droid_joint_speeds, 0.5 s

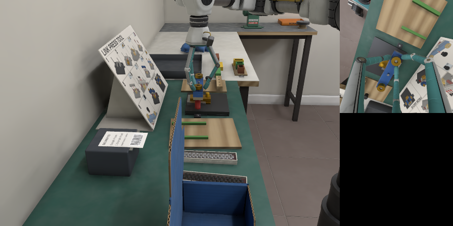R joints 89 64 -78 110 -90 97 -134, 468 -263 103, 0 1 -100, 100 -1 0, 36, tips 0 -25 199, 21 12 199, -21 12 199. Torso joints 282. Base. Camera 410 744 480, 14 -89 -43, -99 -15 -2

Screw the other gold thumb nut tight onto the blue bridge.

[0.04, 0.00, -0.05, -0.01, 0.01, -0.02, -0.06, 0.79, 0.000, 0.000, 0.000, 0.000, 0.000, 0.000, 0.000, 0.000, 0.000, 0.001, 0.000, 0.000, 0.000]
